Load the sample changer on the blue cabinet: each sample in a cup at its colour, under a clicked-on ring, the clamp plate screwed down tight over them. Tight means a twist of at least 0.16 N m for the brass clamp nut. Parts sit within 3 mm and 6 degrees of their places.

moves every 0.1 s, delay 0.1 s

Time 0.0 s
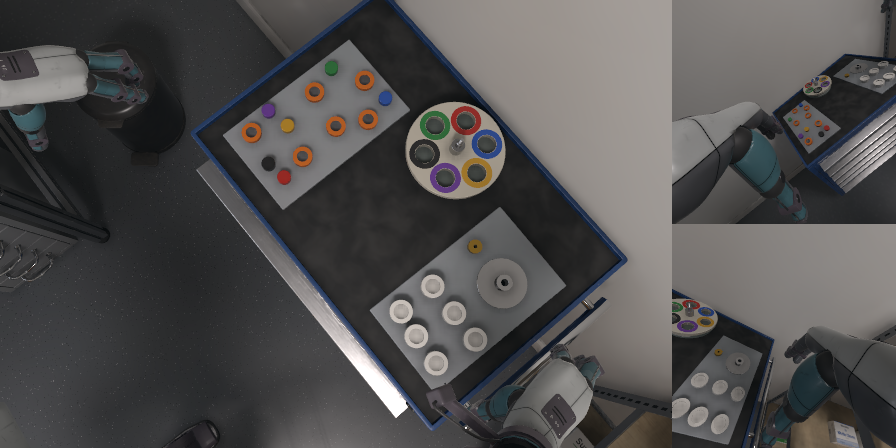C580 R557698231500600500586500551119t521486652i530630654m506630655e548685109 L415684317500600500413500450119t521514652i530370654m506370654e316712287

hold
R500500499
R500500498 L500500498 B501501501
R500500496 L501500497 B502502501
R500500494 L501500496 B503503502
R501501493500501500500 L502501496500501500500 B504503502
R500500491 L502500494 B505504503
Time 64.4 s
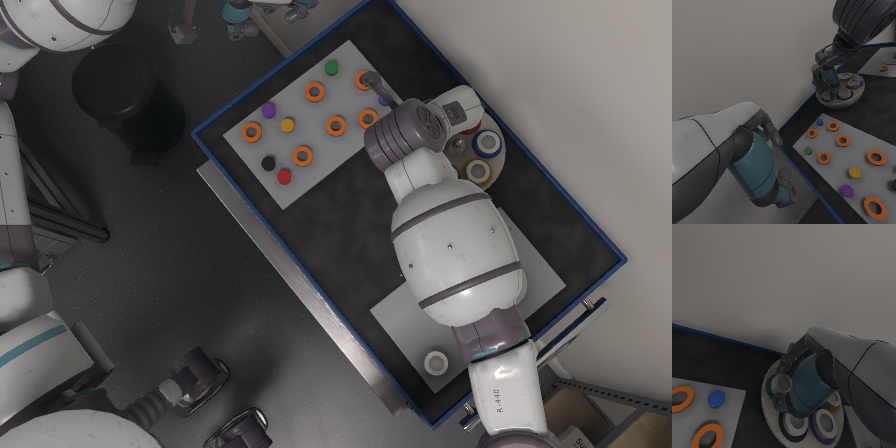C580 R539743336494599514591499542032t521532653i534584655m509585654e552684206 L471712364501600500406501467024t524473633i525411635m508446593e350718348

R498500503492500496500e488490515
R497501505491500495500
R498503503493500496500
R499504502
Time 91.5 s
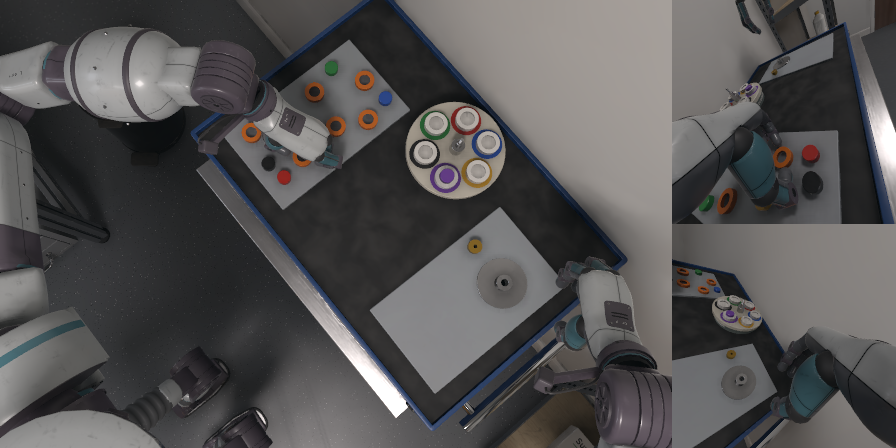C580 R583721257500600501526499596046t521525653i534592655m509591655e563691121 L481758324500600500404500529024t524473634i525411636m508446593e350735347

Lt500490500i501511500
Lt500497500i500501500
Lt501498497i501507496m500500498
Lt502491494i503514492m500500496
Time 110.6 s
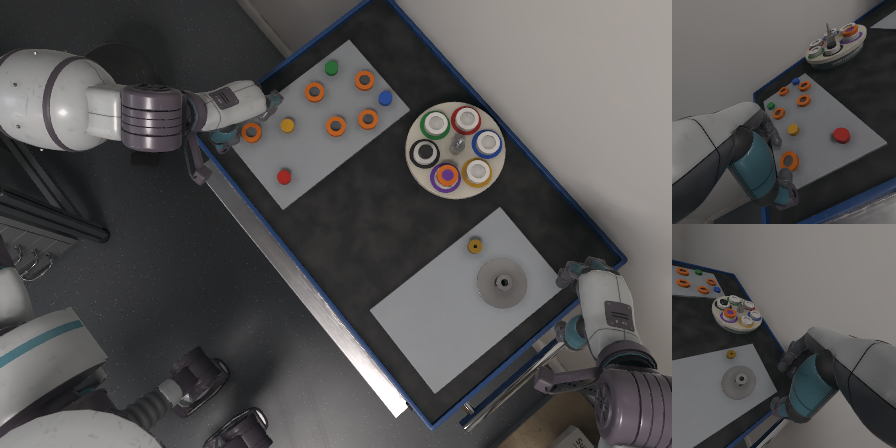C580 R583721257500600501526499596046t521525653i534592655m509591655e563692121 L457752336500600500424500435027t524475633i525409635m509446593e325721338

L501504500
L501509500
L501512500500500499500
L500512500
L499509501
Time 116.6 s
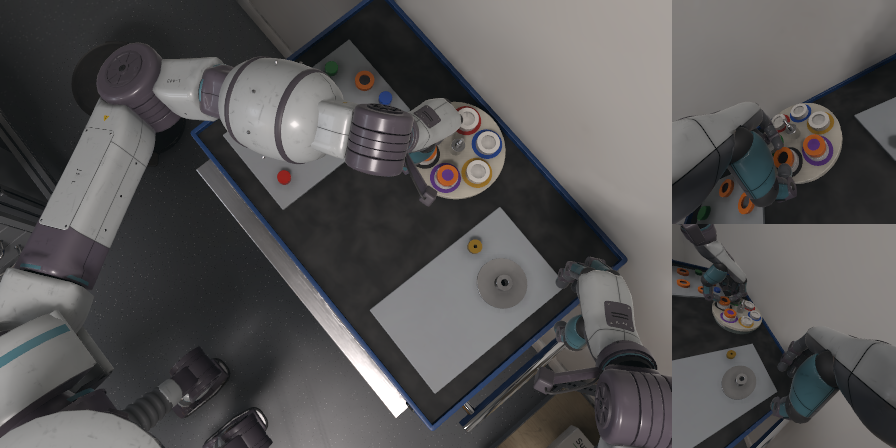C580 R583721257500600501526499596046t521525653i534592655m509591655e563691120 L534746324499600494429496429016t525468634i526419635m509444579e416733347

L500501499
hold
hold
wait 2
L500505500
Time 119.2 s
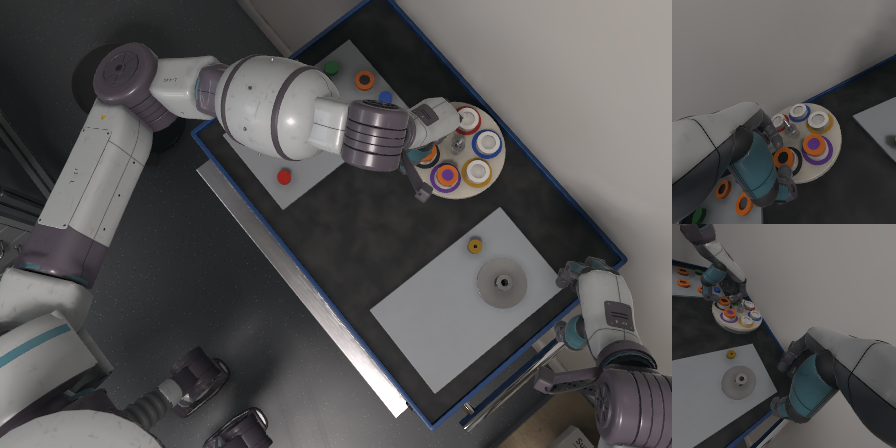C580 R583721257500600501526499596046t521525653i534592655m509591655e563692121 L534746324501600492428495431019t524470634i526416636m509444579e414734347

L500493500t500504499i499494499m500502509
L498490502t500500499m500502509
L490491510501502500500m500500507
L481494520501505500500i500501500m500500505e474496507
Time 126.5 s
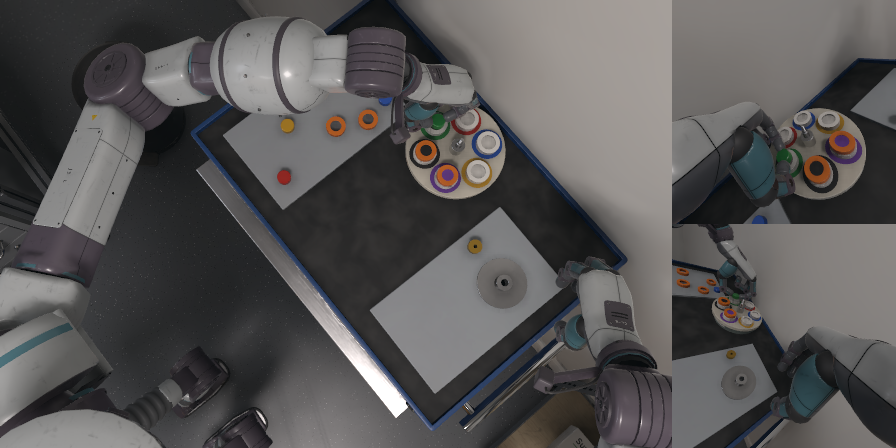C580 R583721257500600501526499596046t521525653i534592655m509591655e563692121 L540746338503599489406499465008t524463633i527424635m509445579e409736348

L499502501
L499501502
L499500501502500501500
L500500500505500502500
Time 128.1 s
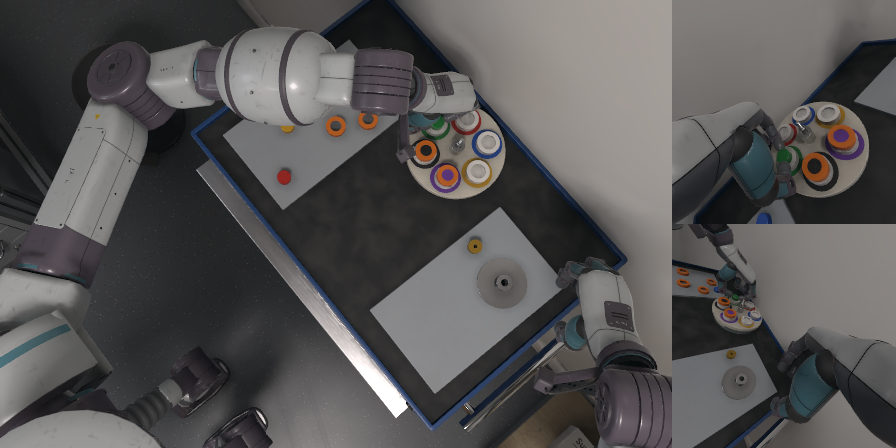C580 R583721257500600501526499596046t521525653i534592655m509591655e563692121 L540747338498600501407499464010t525464633i527423636m509445579e411734348

L500493500t500506501i500495500m500500501e500493501
L499490501t500509501i498489500m500501506
L492490506t500511501i498487499m500500507
L484494513t500506500i498492500m500500507
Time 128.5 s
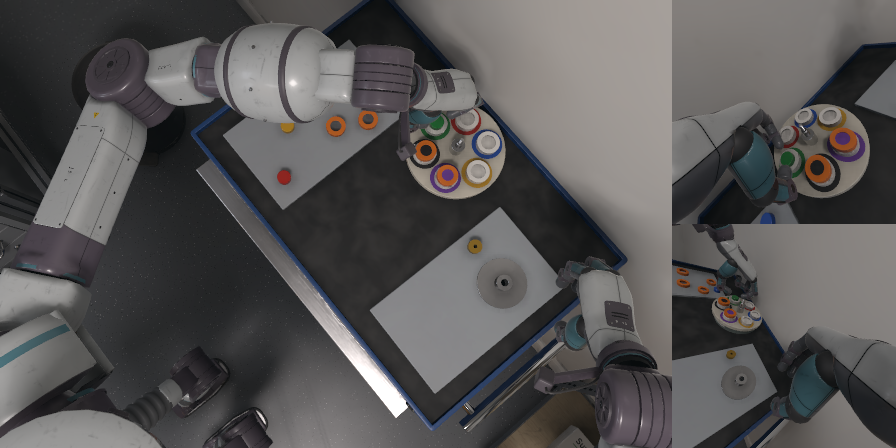C580 R583721257500600501526499596046t521525653i534592655m509591655e563691121 L539744338498600501407499464021t524472633i526414635m509445582e411732348

L473499521t500501500i499497500m500500507
L466503527499500499500m500501506
L461506530m500500505
L460508530499501499500e454501505
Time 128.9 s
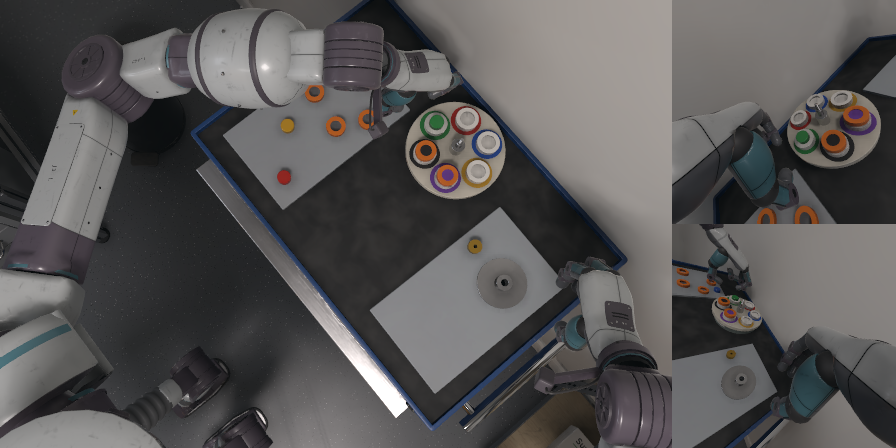C580 R583721257500600501526499596046t521525653i534592655m509591655e563692120 L528744347499600501407499464027t524475633i525409635m509446591e401733350

L463509528m500500501
L468510526
L475512520
L481512515
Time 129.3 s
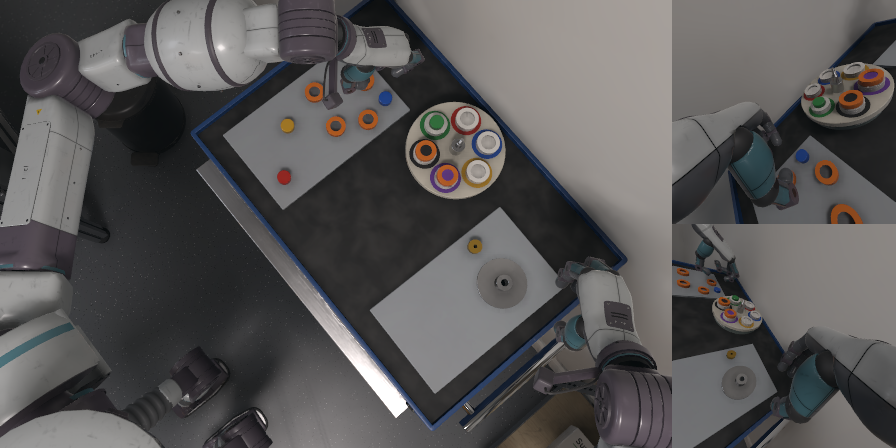C580 R583721257500600501526499596046t521525653i534592655m509591655e563692120 L513748358500600501407500465027t524475633i525409635m509446593e384734351

L489511508
L495508504
L499506501
L500504500
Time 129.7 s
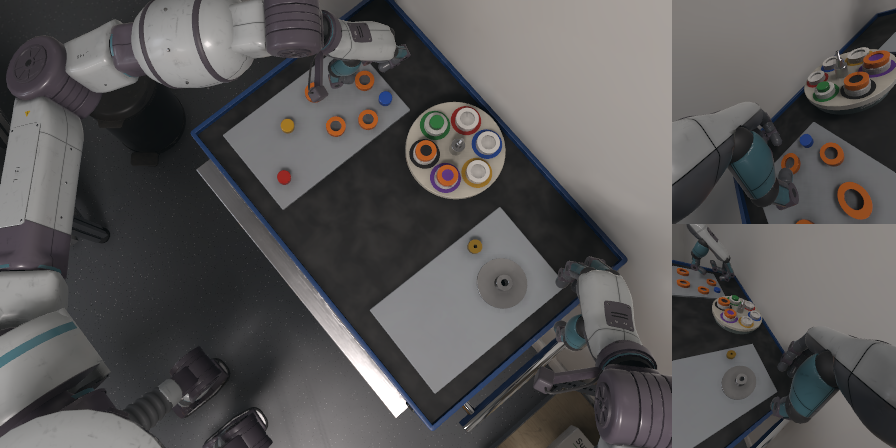C580 R583721257500600501526499596046t521525653i534592655m509591655e563692120 L509752362500600500407500465027t524475633i525409635m509446593e377735351

L500502500
hold
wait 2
L500504500
L500508500499501500500
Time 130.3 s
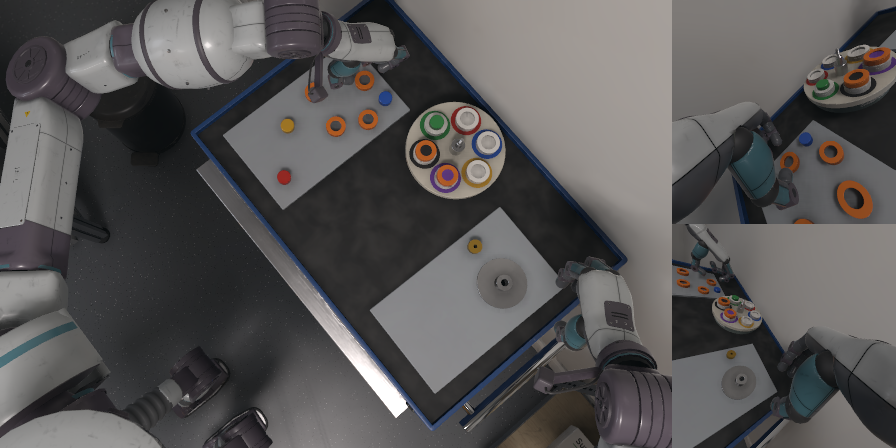C580 R583721257500600501526499596046t521525653i534592655m509591655e563692121 L509752362500600500407500464027t524475633i525409635m509446593e377736351

L500512500
L500512500
L500510500500500499500
L500506500
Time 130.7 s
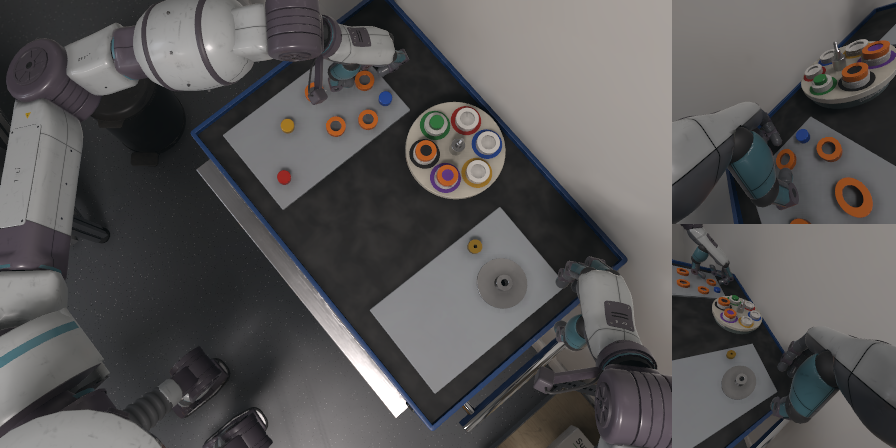C580 R583721257500600501526499596046t521525653i534592655m509591655e563692121 L509756361499600500406499465027t524475633i525409635m509446593e376737351

hold
hold
hold
Lt500496500i500504500
Lt500493500i501507500
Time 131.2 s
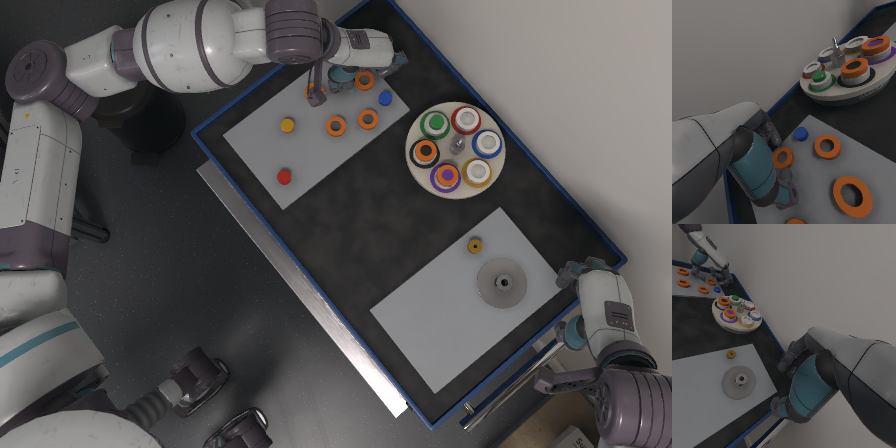C580 R583721257500600501526499596046t521525653i534592655m509591655e563692121 L509758361500600500406500465027t524474633i525409635m509446593e375738350

Lt500490500i501510500
Lt500490500i501510500
Lt500497500i500501500
Lt500498498i501506497m500500498
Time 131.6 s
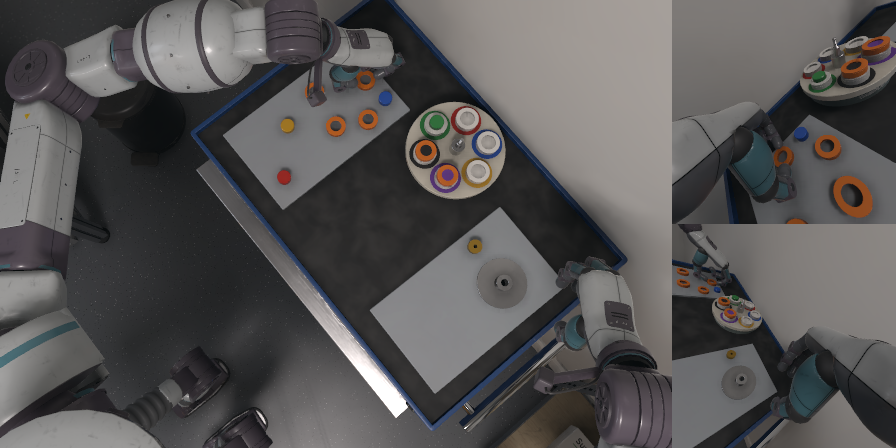C580 R583721257500600501526499596046t521525653i534592655m509591655e563692121 L509758361500600500406500465015t524467634i525417636m509446593e375738350

Lt501491494i502513493m500501496
Lt502485493i504519491
Li503516492m500500496
L500500500t502481493i503519492m500500496
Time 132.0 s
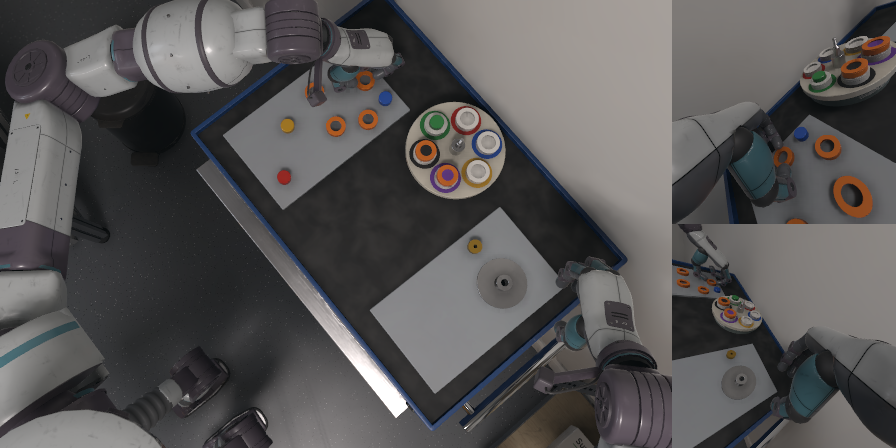C580 R583721257500600501526499596046t521525653i534592655m509591655e563692121 L509758362500600500406500465015t524467633i526418634m509446589e375738350

L500497500m500500496
L500492500t502480492i504519492m500500496
L502483498m500500496
L505472496e510486503
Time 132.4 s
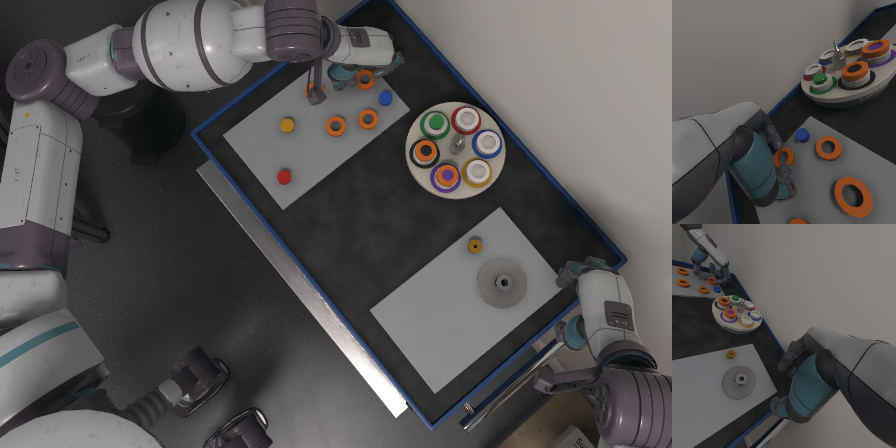C580 R583721257500600501526499596046t521525653i534592655m509591655e563692121 L509756362500600500406500465014t524468634i527419635m509446584e376738351

L514467489t502480491i502519491m500500497e520486503
L524468481e531488502
L535476473m500499498
L540484469
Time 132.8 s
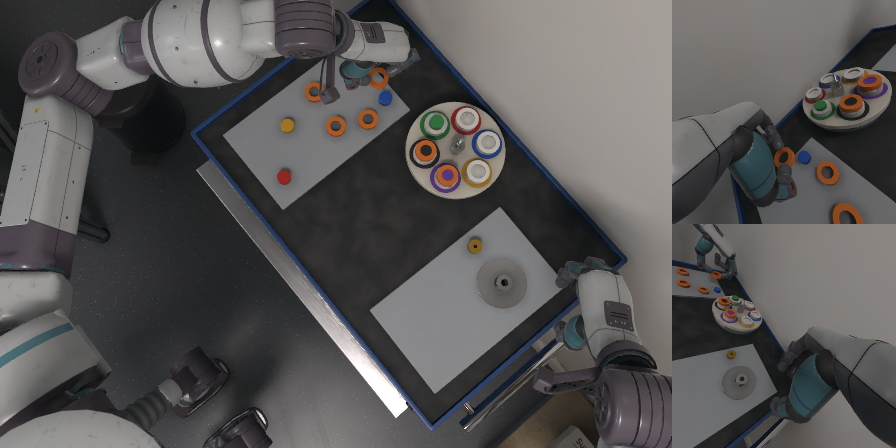C580 R583721257500600501526499596046t521525653i534592655m509591655e563692121 L516743356501600499406500465014t525467634i526419636m509446580e384733352

L541491468m500498498
L538493470
L533495473e534494495
L526497479e527495495
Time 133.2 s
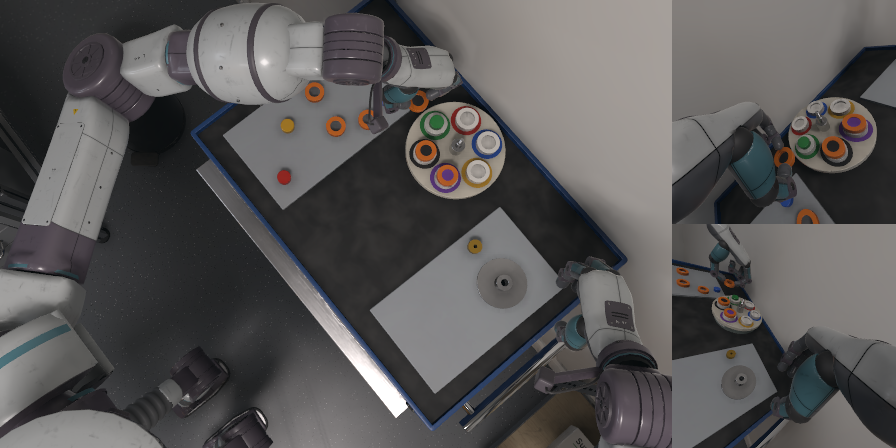C580 R583721257500600501526499596046t521525653i534592655m509591655e563692121 L531739345500600499406500465015t525467634i526419636m509444578e402731350

L519499485
L512503490
L506505496
L502504499
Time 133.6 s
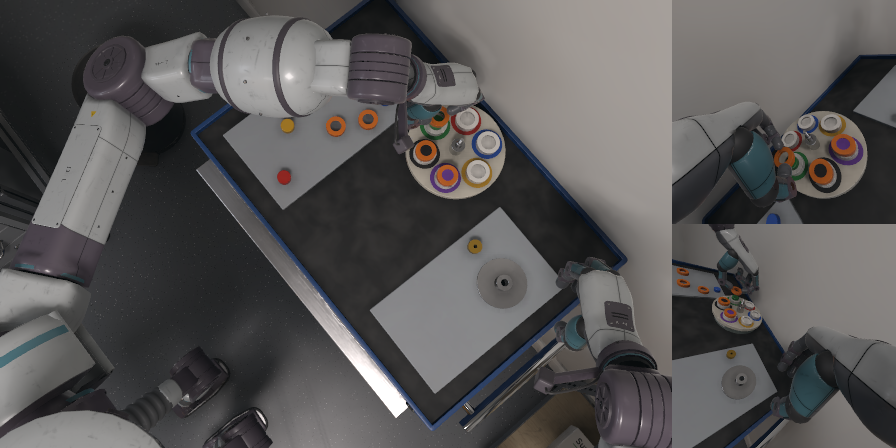C580 R583721257500600501526499596046t521525653i534592655m509591655e563691121 L540739338500600500406500465015t525467634i526419636m509444578e411730348

L500503500
L499502500
hold
hold
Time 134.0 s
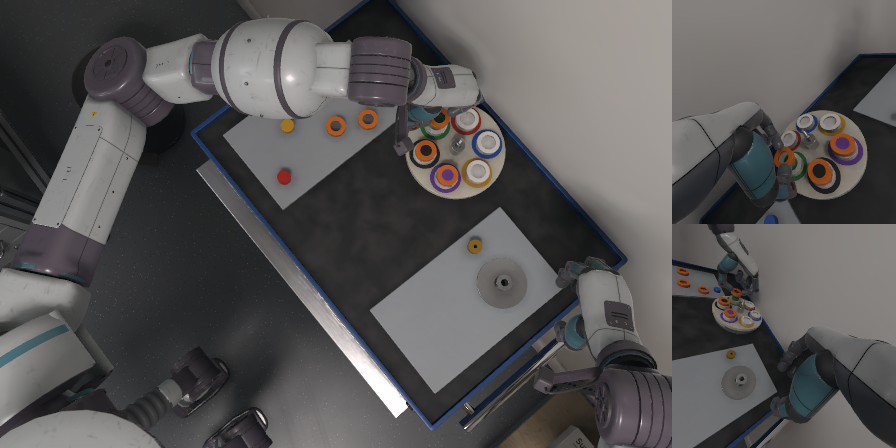C580 R583721257500600501526499596046t521525653i534592655m509591655e563691121 L540740338500600500406500465015t525467634i526419636m509444578e411731348

hold
L500504502496500499500
L499508503492500498500
L499510504492500498500
L499508503494500498500
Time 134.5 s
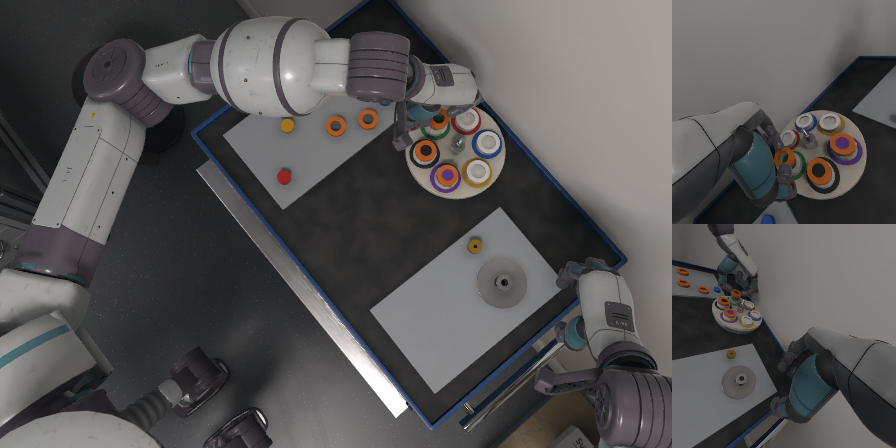C580 R583721257500600501526499596046t521525653i534592655m509591655e563691120 L540742338501600494406499465015t525467634i526419636m509444578e410733348

L500506500
L500504498500500500500
L501503498503500501500
L501503498505500502500
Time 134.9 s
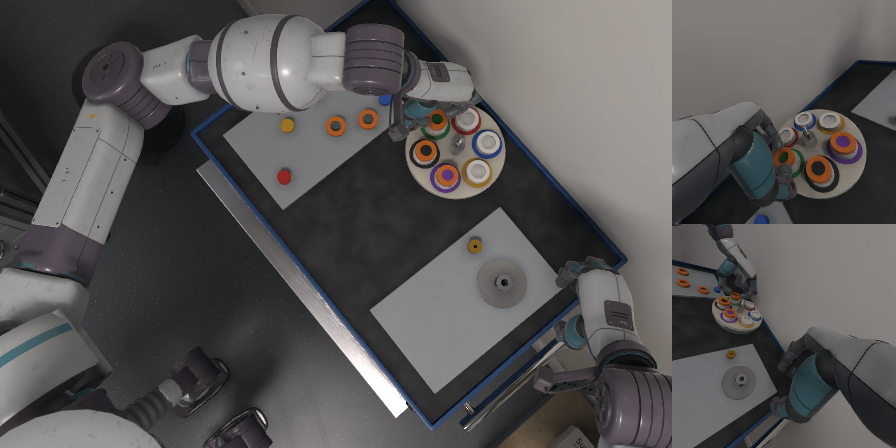C580 R583721257500600501526499596046t521525653i534592655m509591655e563691121 L540744338503599489406499465015t525467634i526419636m509444578e409735348

L501503499506500502500
L500503499505500502500
L500502500503500501500
L500502500
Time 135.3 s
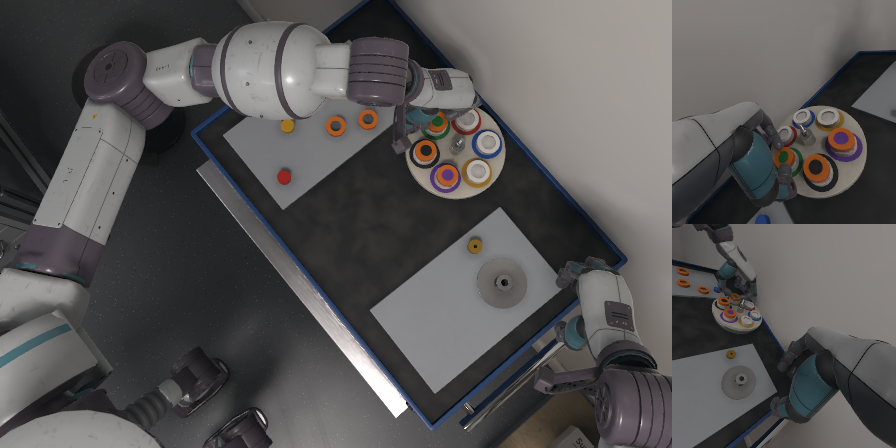C580 R583721257500600501526499596046t521525653i534592655m509591655e563691121 L540746338501600497406499465015t525467634i526419635m509444578e410734348

hold
hold
L500506500
L500510500
L500513500
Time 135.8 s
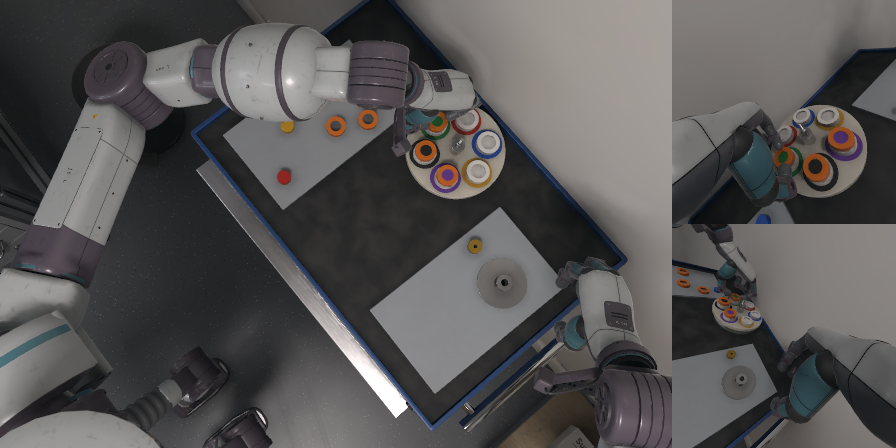C580 R583721257500600501526499596046t521525653i534592655m509591655e563691121 L540746338501600498406500465015t525467634i526419635m509444578e410734348

L500515500
L500511500
L501506500
L501501500
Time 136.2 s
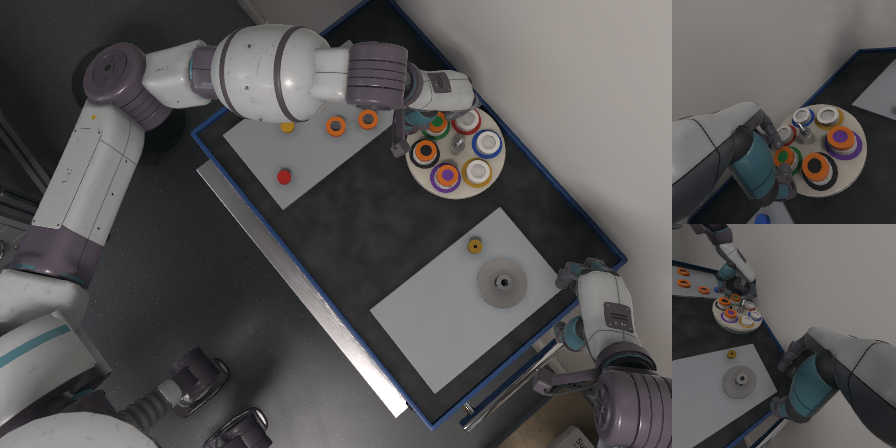C580 R583721257500600501526499596046t521525653i534592655m509591655e563691121 L540746338501600498406500465016t525467633i526418635m509444578e410735348

L500496500e501494501
L500495500
hold
hold
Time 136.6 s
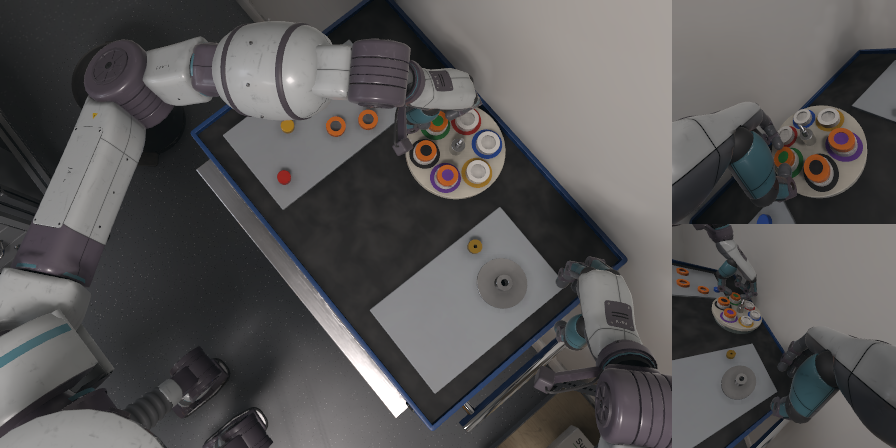C580 R583721257500600501526499596046t521525653i534592655m509591655e563692121 L540745338500600498406499465015t525467634i526419636m509444578e410733348

L500499500
hold
hold
L500503500t501483494i503517492
L500505500t500493497i501507497
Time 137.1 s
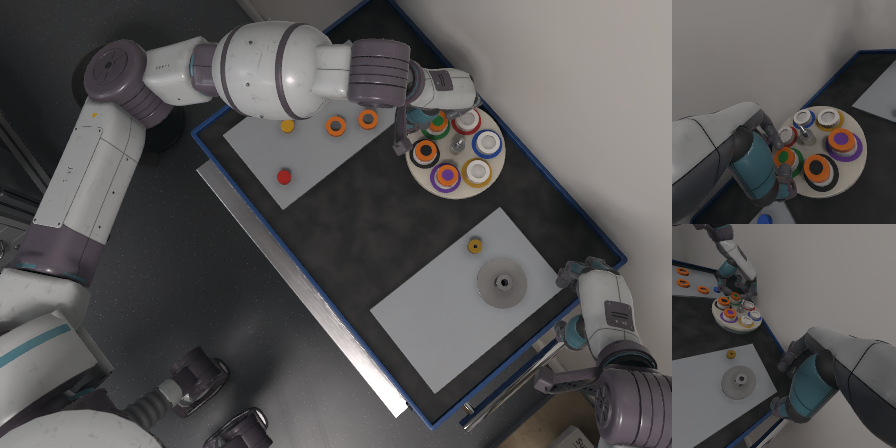C580 R583721257500600501526499596046t521525653i534592655m509591655e563692121 L540745338500600498406499465015t525467634i526419636m509444578e410733348

L500504500500499500500t500501500i500500501
L500501500500498500500i500499500
Lt500501500i500499500
L500500500t500501500i500499500
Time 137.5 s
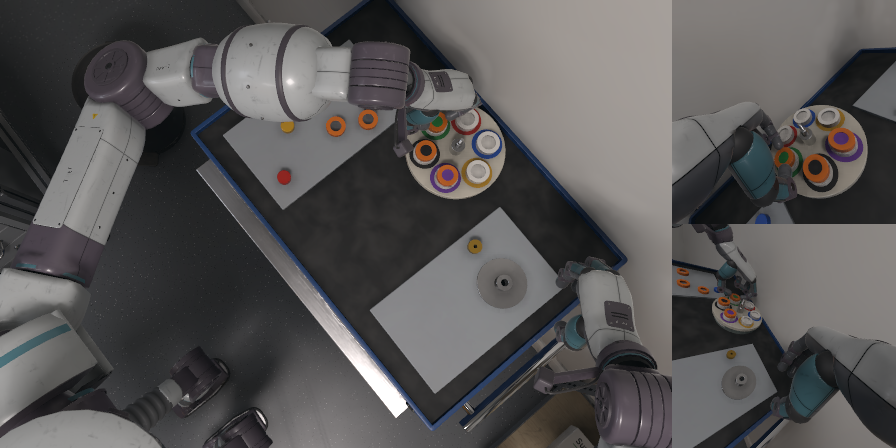C580 R583721257500600501526499596046t521525653i534592655m509591655e563692121 L540746338500600498407499464017t525468634i526418636m509444578e410734348

L500499500t500503500i499498500
L500497500t500507500i499492499m500501503
L499493500m500502508
L497489499t500502499i500495499m500502509
L487491495500499500500i500499500m500501509
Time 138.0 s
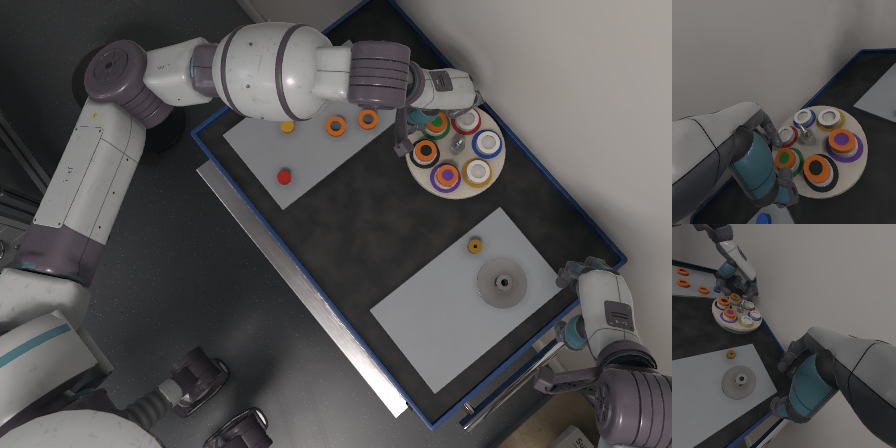C580 R583721257500600501526499596046t521525653i534592655m509591655e563692121 L539745338500600498407499464026t524474634i525411635m509445582e410733348

L474494491500497500500m500500507
L460499488501495500500e468500506
L451501485500494500500e461499506
L446503483500493501500e455499506
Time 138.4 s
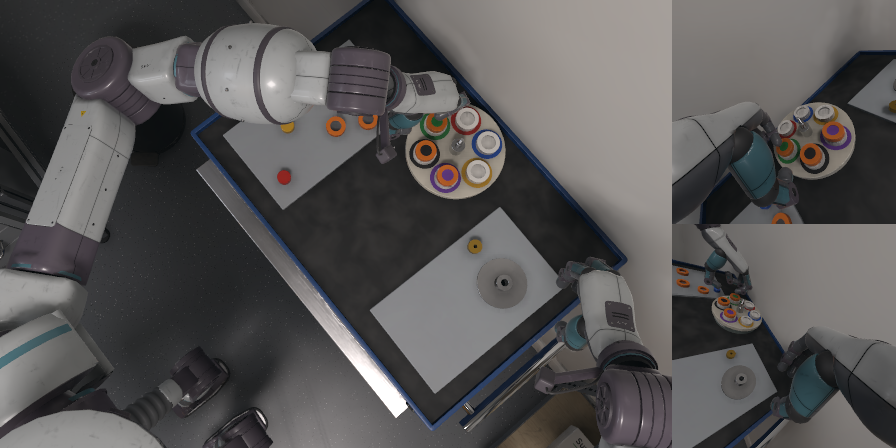C580 R583721257500600501526499596046t521525653i534592655m509591655e563692120 L530742334501600498408500460025t524474633i525410635m509446592e403733350

L446504482500492501500m500500501e457499504
L446505482500491501500e458498502
L446506482500491501500e456498501
L446506483500492501500e456496499
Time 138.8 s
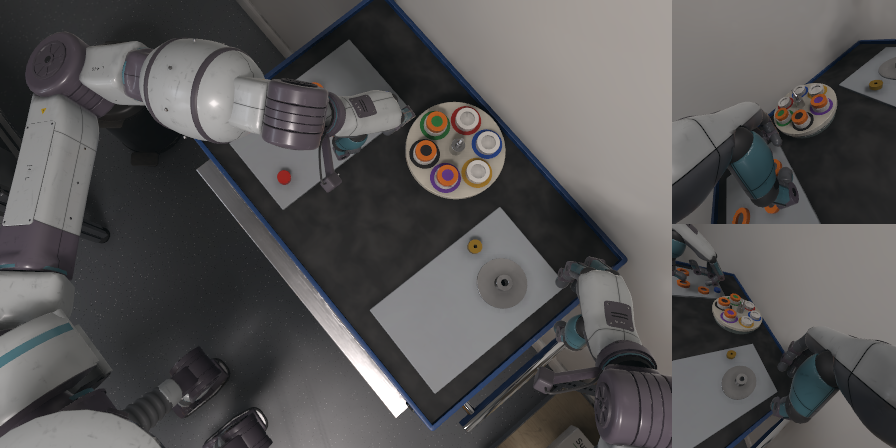C580 R583721257500600501526499596046t521525653i534592655m509591655e563692120 L511743328501600499413501451025t524474633i525410635m509446593e384733352

L446507483500492501500e457495497
L448508483499492502500e459494496
L452509484499493502500
L461510487500495501500
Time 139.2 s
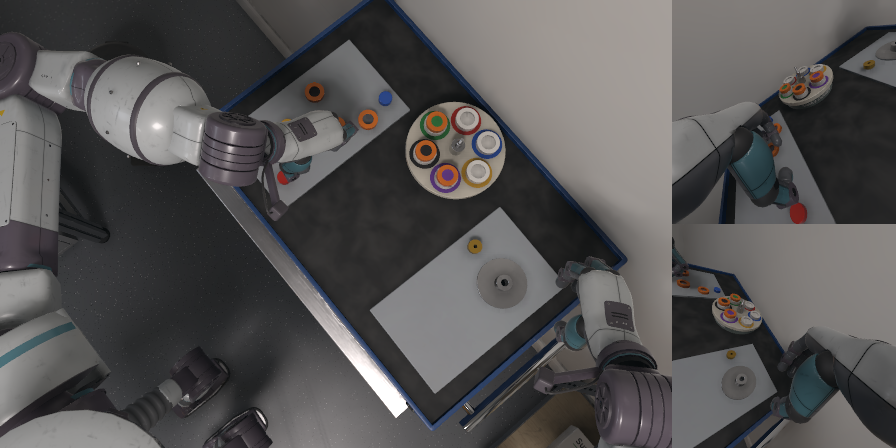C580 R583721257500600501526499596046t521525653i534592655m509591655e563691120 L486746320501600500420501440025t524474633i525410635m509446593e365731351

L470511490500497501500
L482510494499498501500
L491509497
L497507500
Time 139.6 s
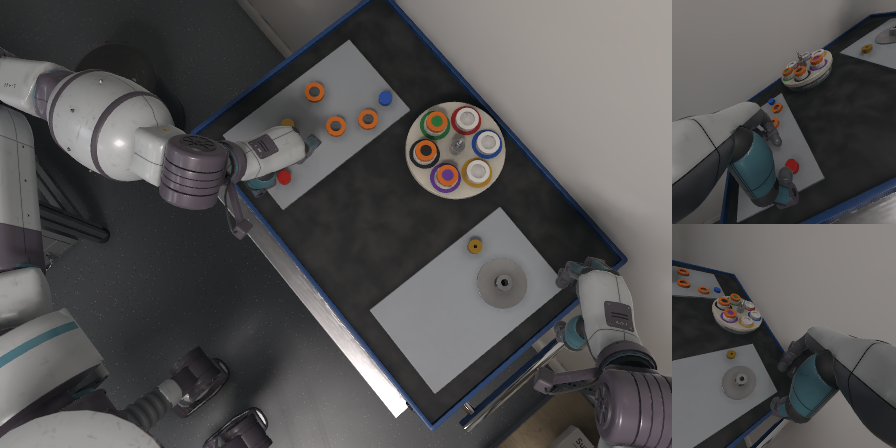C580 R583721257500600501526499596046t521525653i534592655m509591655e563691120 L473750315501600500423501436025t524474633i525410635m509446593e353730348

L499504500
L500502500
hold
hold
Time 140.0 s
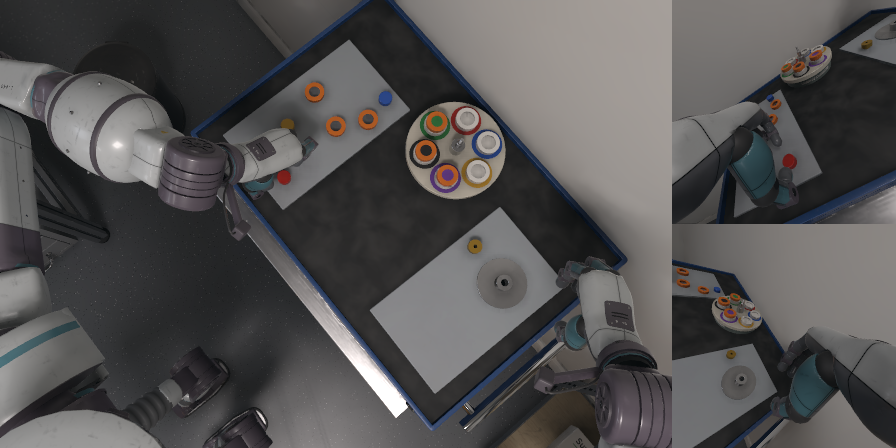C580 R583721257500600501526499596046t521525653i534592655m509591655e563691121 L472752315500600500424500436025t524474633i525410635m509446593e352730348

hold
L501504500t500497500i500503500
L501508500t500498500i500502500
L501511500501500500500t500492499i501508498m500500497
L500511500t499498500i500502500m500499500
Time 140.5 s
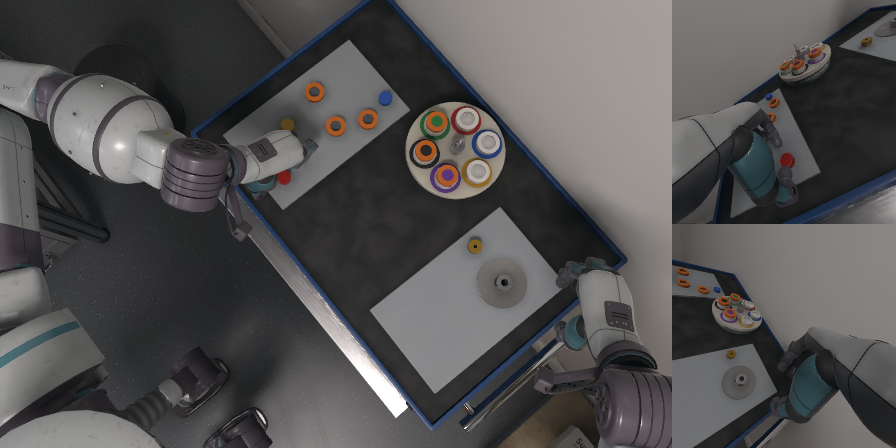C580 R583721257500600501526499596046t521525653i534592655m509591655e563691121 L472755315500600500424500436022t525472633i525412635m509446593e352731348

L500509500t500498499i501503499m500500499
L500505500t501494498i501507498m500500497
L500503500t500501501i500499501m500500501
hold
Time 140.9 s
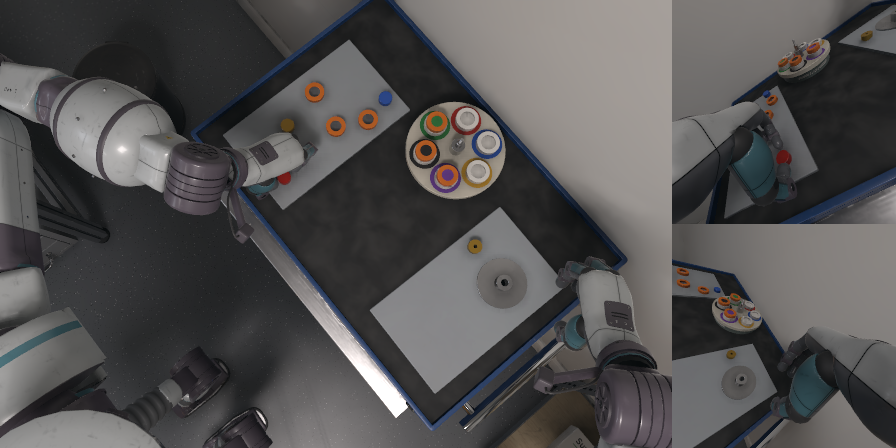C580 R583721257500600501526499596046t521525653i534592655m509591655e563691121 L472758315500600500424500436013t525466632i526419633m509446590e351732347

hold
hold
Lt500498500i500502500
Lt500495500i500506500
Lt500491500i501509500
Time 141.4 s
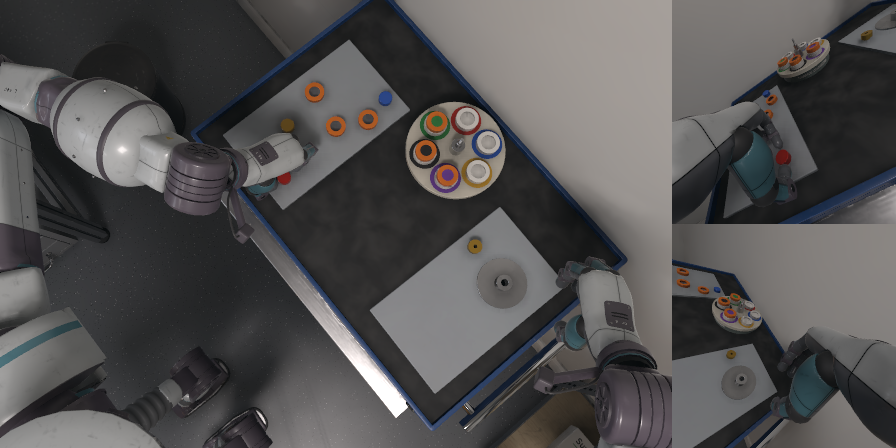C580 R583721257500600501526499596046t521525653i534592655m509591655e563691121 L472758315500600500424500436017t524468634i525416635m509446593e351732347

Lt500489500i501510500
Li501505500
Lt500503498i500502498
Lt501497496i502508495m500500497
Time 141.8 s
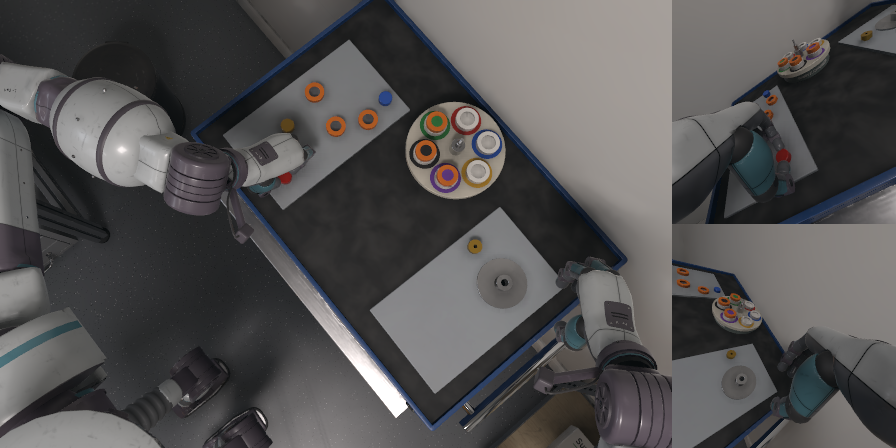C580 R583721257500600501526499596046t521525653i534592655m509591655e563691121 L472758315500600501424500436008t524462635i526422637m509446593e351732347

Lt502491493i503513492m500501496
Lt502488494
L500499500t502486495i502514495m500500496
L500498500m500500496
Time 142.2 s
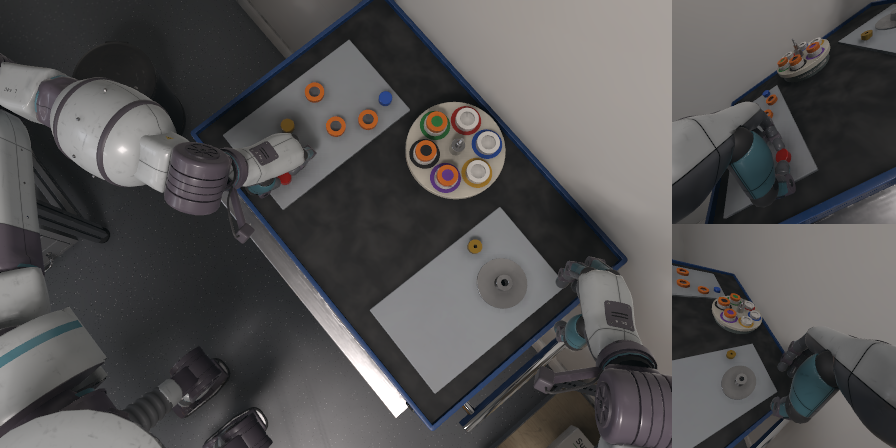C580 R583721257500600501526499596046t521525653i534592655m509591655e563691121 L472758315500600500424500436007t524463632i527424634m509446589e351732347

L500493500i502514494m500500496
L501488500500499500500m500500496
L507479501500497500500e518494505
L515472504500494500500m500500496e531493508
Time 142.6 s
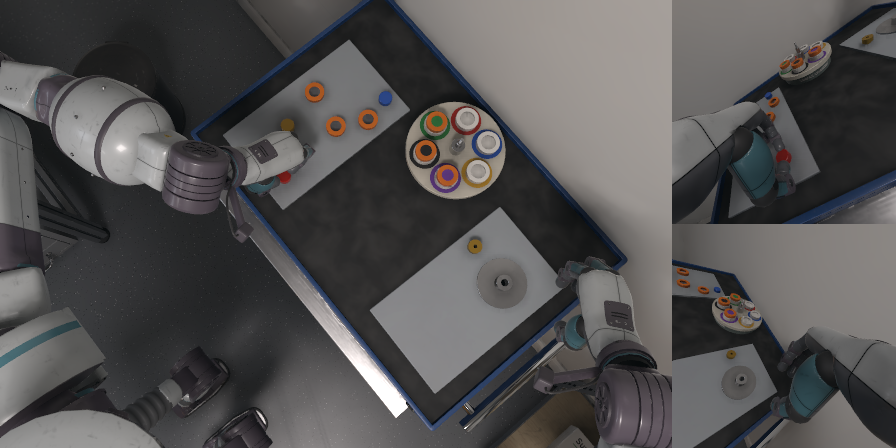C580 R583721257500600501526499596046t521525653i534592655m509591655e563691121 L472755315500600500424500435007t525463632i527424635m509446584e352732348

L528469508500489500500e551495510
L540471511500486501500m500499497e566497510
L547476513500484501500e570488507
L549480513500483501500e561472505
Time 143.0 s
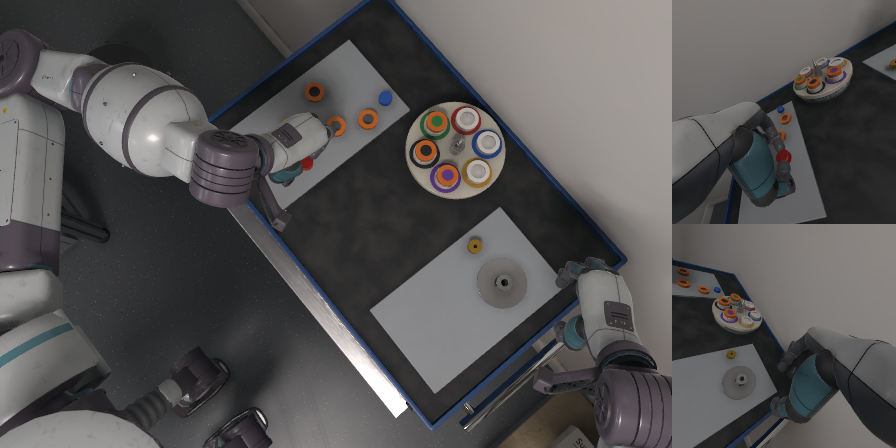C580 R583721257500600501526499596046t521525653i534592655m509591655e563691121 L485742319500600500435500424008t524463632i527424635m509445580e370730351

L548482513501482500500e552458502
L547482513502481499500e549452498
L547484513501481499500e544449495
L547487513501482500500e544448491
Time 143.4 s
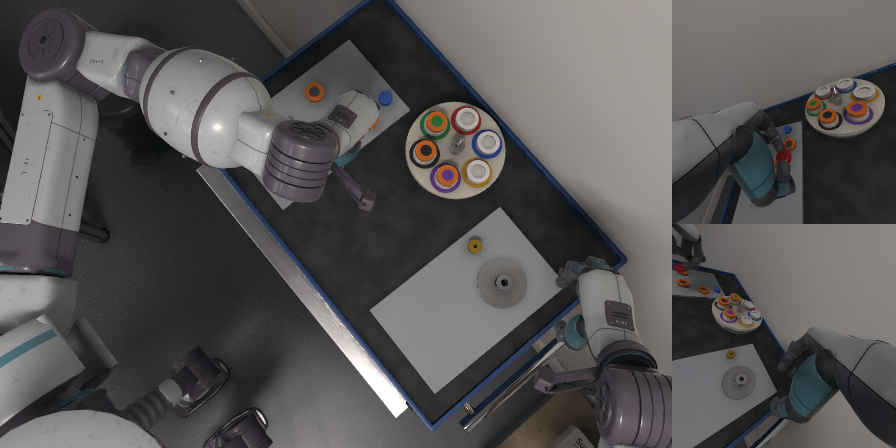C580 R583721257500600501526499596046t521525653i534592655m509591655e563691121 L502736324499600500454499411008t524463632i527424635m509445580e393715352

Re500500500 L547487514501482500500e542447487
L547487514501482499500e544448482
L548488514501481499500e543448478
L548492514501481499500e545450473
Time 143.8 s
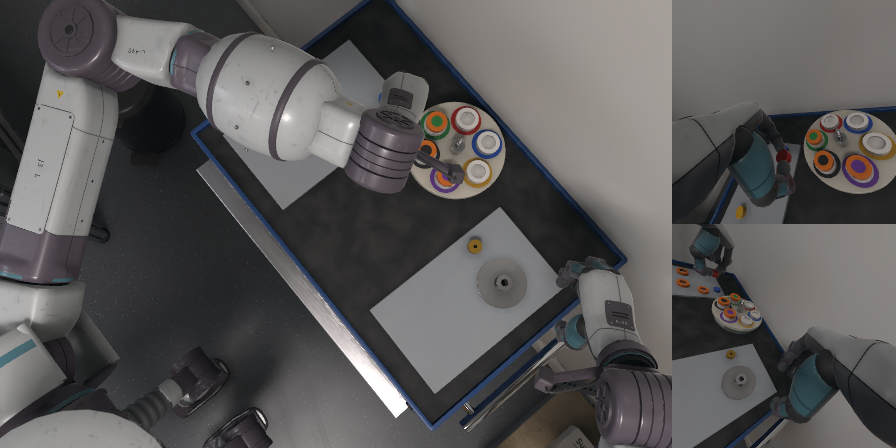C580 R583721257500600501526499596046t521525653i534592655m509591655e563691121 L521730329499600499479499402008t524463632i527424635m509445579e411694347

L550497515502482499500e549463471
L550503516502483499500e552485473
L544515514501485499500e548501477
L536525511501487499500e540505480
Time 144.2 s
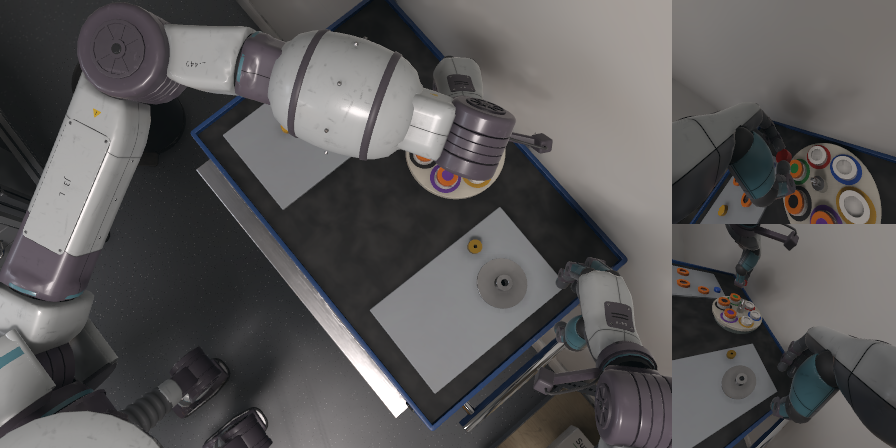C580 R583721257500600501526499596046t521525653i534592655m509591655e563691121 L544729336499600500508500400008t524463632i527424635m509445579e432679336

L523528508501489499500e528501484
L512525504501492499500e517504491
L504520502501496499500e507507498
L501514501501498499500e502507501
